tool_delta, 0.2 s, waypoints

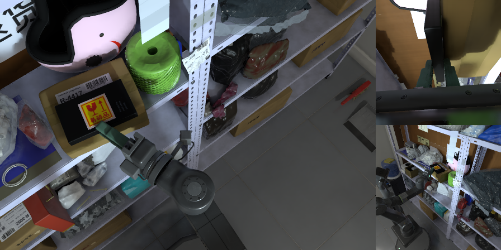R -167 678 259, -82 0 58, 0 100 0, 19. Camera 2102, 1 93 37, 100 -1 0

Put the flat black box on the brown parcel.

R500500500499500500515
